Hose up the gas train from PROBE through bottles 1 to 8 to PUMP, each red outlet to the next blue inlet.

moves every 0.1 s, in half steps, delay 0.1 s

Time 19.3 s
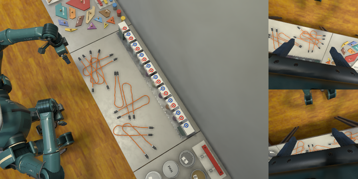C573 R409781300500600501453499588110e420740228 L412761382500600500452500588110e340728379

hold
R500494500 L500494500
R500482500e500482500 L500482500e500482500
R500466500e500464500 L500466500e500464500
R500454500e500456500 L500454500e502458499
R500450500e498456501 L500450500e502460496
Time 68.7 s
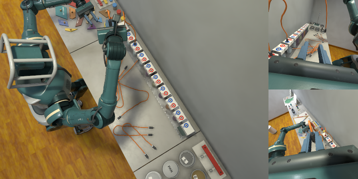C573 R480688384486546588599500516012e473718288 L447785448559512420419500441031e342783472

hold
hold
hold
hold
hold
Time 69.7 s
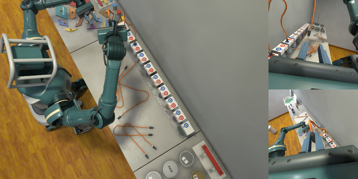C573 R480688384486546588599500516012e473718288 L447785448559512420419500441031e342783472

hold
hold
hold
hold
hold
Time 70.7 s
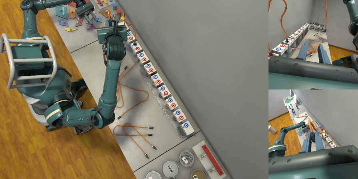C573 R480688384486546588599500516012e473718288 L447785448559512420419500441031e342783472

hold
hold
hold
hold
hold
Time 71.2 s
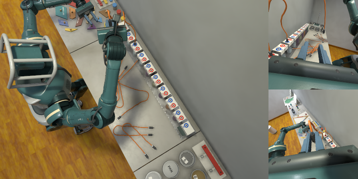C573 R480688384486546588599500516012e473718288 L447785448559512420419500441031e342783472

hold
hold
hold
hold
hold
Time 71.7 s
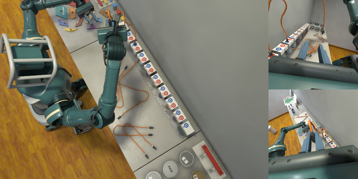C573 R480688384486546588599500516012e473718288 L447785448559512420419500441031e342783472

hold
hold
hold
hold
hold
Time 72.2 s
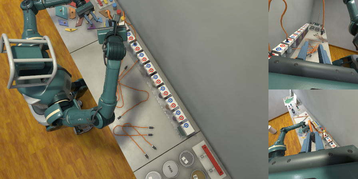C573 R480688384486546588599500516012e473718288 L447785448559512420419500441031e342783472

hold
hold
hold
hold
hold
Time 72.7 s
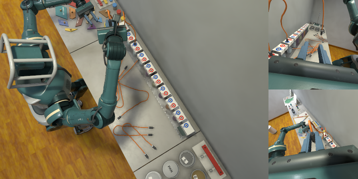C573 R480688384486546588599500516012e473718288 L447785448559512420419500441031e342783472

hold
hold
hold
hold
hold
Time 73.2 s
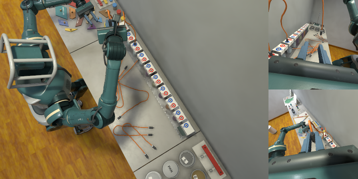C573 R480688384486546588599500516012e473718288 L447785448559512420419500441031e342783472

hold
hold
hold
hold
hold
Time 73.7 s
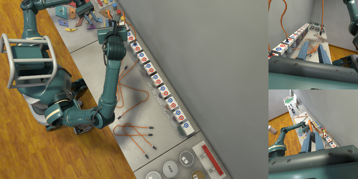C573 R480688384486546588599500516012e473718288 L447785448559512420419500441031e342783472

hold
hold
hold
hold
hold
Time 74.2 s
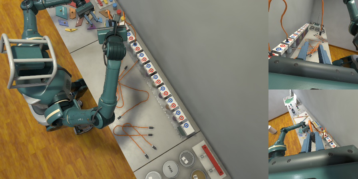C573 R480688384486546588599500516012e473718288 L447785448559512420419500441031e342783472

hold
hold
hold
hold
hold
L504502484497500499500
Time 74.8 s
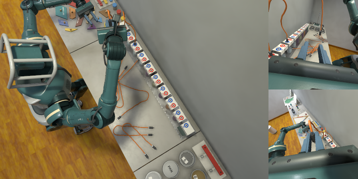C573 R480688384486546588599500516012e473718288 L447785448559512420419500441031e342783472

L509504464494500501500
L514506442492498502500
L518510426493496504500
L524512408492496507500
L528514399492496507500
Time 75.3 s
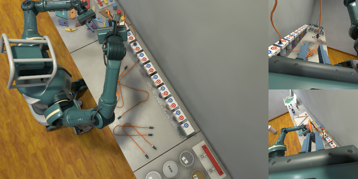C573 R480688384486546588599500516012e473718288 L451787430560509420421493439031e343785472

L532512406497496507500
L531510420499496505500
L528506441
L522504463501500502500
L513502483501500502500
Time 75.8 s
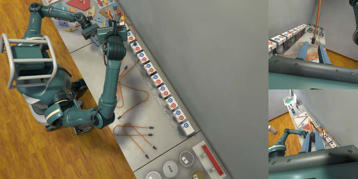C573 R480688384486546588599500516012e473718288 L459789411561510422422489438031e353791473

hold
hold
L514504480493500497500
L527508463488500496500
L528508462489500497500
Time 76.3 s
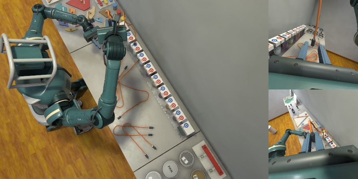C573 R480688384486546588599500516012e473718288 L463790406561505421422487439031e357795472

L523506468493500497500
L518504475
L513502483
L508500490
L504500495
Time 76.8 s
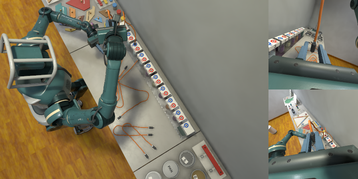C573 R480688384486546588599500516012e473718288 L467791400561502421422487439031e364798471

hold
hold
L500500500500500500470
hold
hold
hold
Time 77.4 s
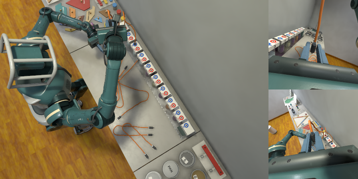C573 R480688384486546588599500516012e473718288 L467791400561502421422487439014e364798471

hold
hold
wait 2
R506516506501498502500 L504502507500494500500
R512534512504496502500 L509504515502488499500
R520560518509494504500 L515508526502482499500
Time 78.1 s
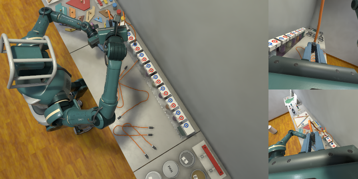C573 R481692386484545588598501518012e475720288 L468792401565502424425487435013e363798471

R527580521510492505500 L521510534502478499500
R530596526513492506500 L525512541502472499500
R530606531517494509500e538572475 L525514546502468499500
R530614531518496510500 L523512547503468498500
R529614529518498510500 L522514545503468498500
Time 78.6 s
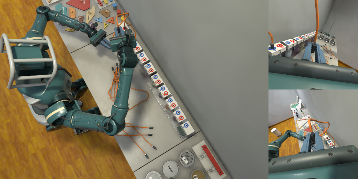C573 R489719393476531592597505524012e486740281 L475795413583503444444490418013e360794472

R528614530517502509500 L522514545502470499500
R526614528520506509500 L523514547502470499500
R525614527520510509500 L523514547502470499500
R526614528519514508500 L522514548503470501500
R526614531518520506500e507568496 L522514548503468501500
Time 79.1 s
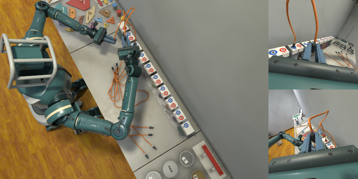C573 R497754402482510598598509517012e492763278 L481799427596503473473492404013e361786474

R526614531516526504500 L523514547503468501500
R528608530513532502500 L523514547503470501500
R528598530509536499500 L522514545503472501500
R525584529506538499500 L522510540503474501500
R525572527503538498500 L521508534504476500500
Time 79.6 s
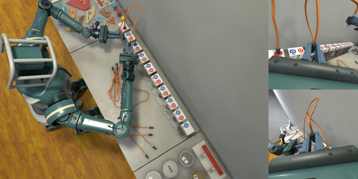C573 R504781411514500599599510486012e494771282 L488803439600504500501495400013e367785474

R531570528501540497500e509478562 L523510535504476500500
R534574529498546497500e508496572 L527514537503476501500
R538580533495552496500 L531518540503476501500
R541582536491554496500 L535524539504476500500
R539576537491552496500 L541530536504478500500
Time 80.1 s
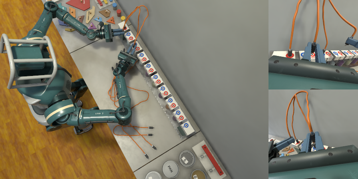C573 R513800419552502585585505448012e495771304 L495807449598504521521499402013e377788472

R538566536492546498500 L539534530502484499500
R528548527493532500500 L530532519502492499500
R518530517495518499500 L522524510502496499500
R510514508 L512512504
R502504503500502500500
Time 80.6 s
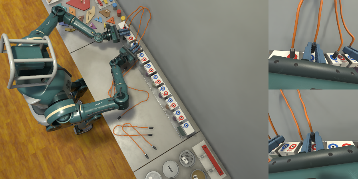C573 R520812425573505569569500427012e491779321 L503815454596503529529501404013e385793469

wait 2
R500500500
hold
R500502500 L500502500
R498508501 L497508499
R498514501 L497512499
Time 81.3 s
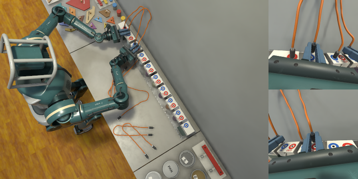C573 R520814425573505568569500427012e491779321 L502816454596503529529501404013e385794469

R500514500 L500514500
R500514500e498504504 L500516500
R500518500e497504507 L500516500
R500518500 L500518500
R500522500 L500524500
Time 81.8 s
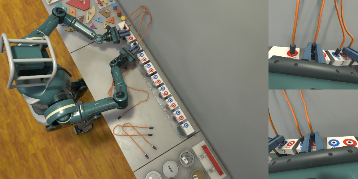C573 R520816425573504568569500427012e490781323 L502818454596502529529501404013e385795468

R500528500 L500530500
R500534500 L500536500
R500540500 L500540500
R500542500 L500540500
R500538500 L500538500
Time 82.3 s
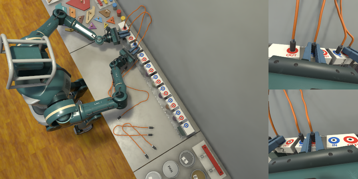C573 R520818425573501568568500427012e490784323 L502820454596499529529501404013e385798467

hold
R500530500 L500530500
R500518500 L500518500
R500506500 L500508500
R500498500 L500498500
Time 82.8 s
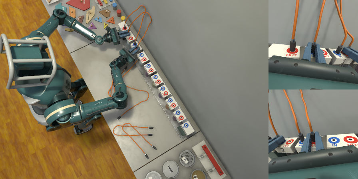C573 R520818425573503568568500427012e490783323 L502820454596501529529501404013e385797468

R500494500 L500494500
hold
R499492498
hold
hold
hold
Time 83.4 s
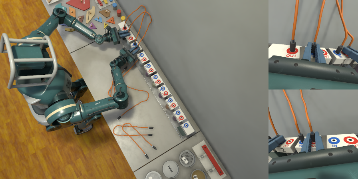C573 R520818426573506569569500427012e490782322 L503820454596504529529500404013e385796468

L497492499
L497490499
L496488498
hold
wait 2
R499508498 L496506498
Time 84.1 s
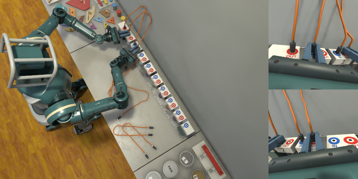C573 R520818426573506569569500427012e490782322 L503820454596504529529501404013e385796468

R499518498 L496516498
R499512498 L497510499
R499502498497500502510 L497500499499500503510
R499500498 L497498499
hold
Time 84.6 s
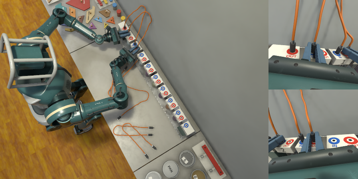C573 R520818425573505568568500427022e490782322 L502819454596502529529501404023e384796468

hold
R499504498 L499504498
R491502489 L491502496
R482500478501498502500e507490484 L482500494500502500500
R475500459499492503500 L472498491499504503500
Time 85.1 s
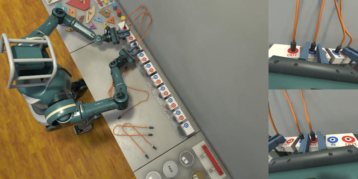C573 R517818422572506570570500428022e491781320 L499819453596503528528501404023e383796469

R471500440495486503500 L463496489499506503500
R476502418491480505500 L459492487500510504500
R484504407485474507505 L459494487500512504507
R492508402481470507500 L463494489499514505500
R500508404481468507500e490452375 L469494491500516507500
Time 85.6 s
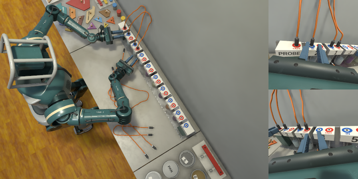C573 R512819398554519582584497446027e495773293 L489818450598508518518501402030e372792472

R508510404478466506500e478456375 L475492494502516508500
R511510407476468507500 L478494495500516507500
R514510410477470505500 L478494495500516507500
R515510416479470503500 L481492495501516506500
R517510420479470503500 L484492496501514506500
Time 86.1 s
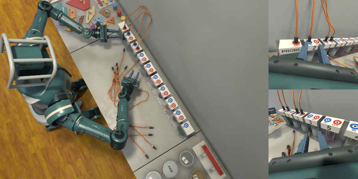C573 R515821373527538588596492474027e487766263 L482816448599514503503503400030e363786474

R518508421478472502500 L485492498500514507500
R519510419477472500500 L485492498501516506500
R519508416477470500500 L485492498502518508500
R522508409475468501500 L483490499502518508500
R524508401473468498500 L482488497502520508500
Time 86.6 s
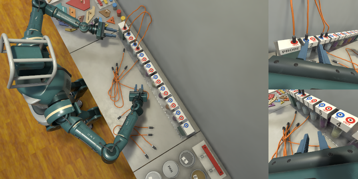C573 R522824349503558582599489504027e478769249 L478813447597521487486504401030e356781475

R527508393469466495500 L480488498502522508500
R529508385467464496500 L478486499503524510500
R531508381468466494500 L477486497505526509500
R533508380467466492500e500484504 L477484497504524507500
R533506380466468490500e504484507 L476484498504524507500
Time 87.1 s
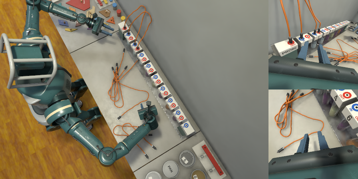C573 R530826317485580558592489539027e476767247 L472809446590529466464505407030e351774475

R533506380467470487500e503488505 L476482498504524507500
R534510379466472486500 L472480496503522505500
R537512380466472486500 L469478495501520502500
R534516379465474484500 L466476497499520498500
R534520382465474481500 L463476497498522497500
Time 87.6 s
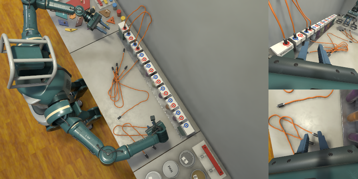C573 R539829286486594530579492561027e476765247 L464804446581532451447505416030e346772474

R535532383464474480500 L455472495494524494500
R533544389466474478500 L449468493491528494500
R526552415473480482500 L449468493487532494500
R516552446480486486500 L455472495485536495500
R510540473489492493500 L470480497488530496500
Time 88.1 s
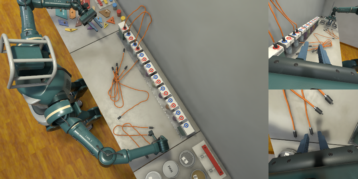C573 R546840260499600502564499577027e475768246 L451795444565522428426502433030e341773473

R504526491 L482488497492522498500
R502514499497500499500 L492494498497512499500
hold
hold
hold
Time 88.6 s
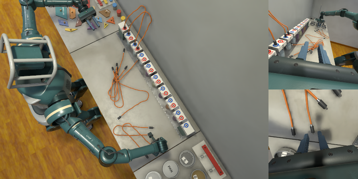C573 R546844259500600500563500578027e476769247 L449794444558519421419500441030e344773473

hold
L500502500
L500504500
L500506500
hold
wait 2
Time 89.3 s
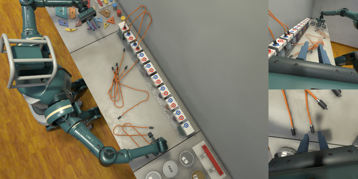C573 R546844259500600500563500578027e476769247 L449795444558519421419500441030e344773473

R496522500
R491546501500504500500
R494550501 L502500499
R496540500
R498530501
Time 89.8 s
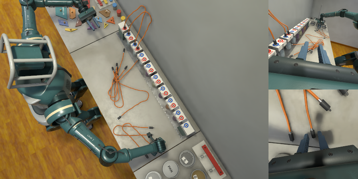C573 R545854259500600500565500576027e477771247 L449795444558519421419500441030e344773473

R500522500
R500512500
R500506500
hold
hold
R500502500500500500473
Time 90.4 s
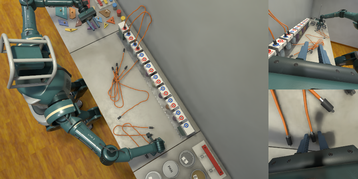C573 R545856259500600500565500576027e477772248 L449795444558519421419500441030e344773473

hold
hold
hold
hold
hold
R501482502500502500500
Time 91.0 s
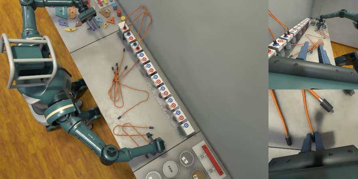C573 R545856259500600500565500576012e477772248 L449795444558519421419500441030e344773473

R502458508501504502500 L500500500
R504430519504508502500
R500410528505510504500
R493394539509514506500
R488390549513518511500e497472499
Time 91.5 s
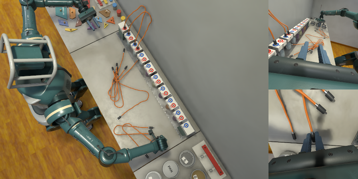C573 R544833267497600506572499569012e475768246 L449795444558519421419500441030e344773473

R482396555515518514500e500470504
R477406558517518513500
R474414558519518512500
R473422556522518513500
R473428556522516513500
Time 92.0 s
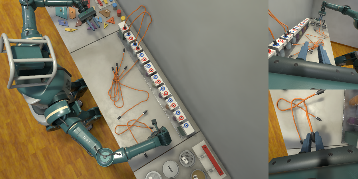C573 R538809282487596525583497555012e474762246 L449795444558519421419500441030e344773473

R470432555522516513500
R467432557522516510500
R468434559522516510500
R468436559523516512500
R468436559523514512500
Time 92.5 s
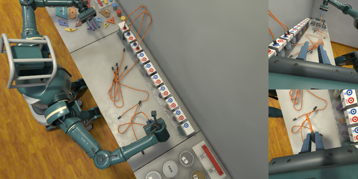C573 R529792297483588544590496543012e472760244 L449795444558519421419500441030e344773473

R465436558522514510500e488492491
R466436560522512510500
R466438560524510509500
R464440561524510509500
R464440561521510508500
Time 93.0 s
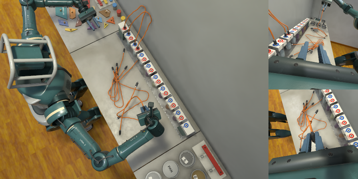C573 R520774313482575564595497531012e470759242 L449795444558519421419500441030e344773473

R466438560521508508500
R466440563520504509500
R466442563519504508500
R467442565518504506500e505482509
R468442566518502506500e508478514
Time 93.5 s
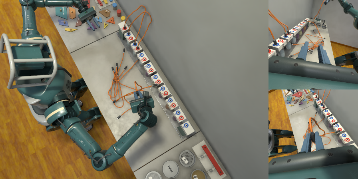C573 R510758331481561577597499526012e471756244 L449794444558519421419500441030e344773473

R470444567515502505500e510478517
R471446569515504505500e512478521
R471446571512504504500e512472523
R473446572511504503500
R476448573508504502500
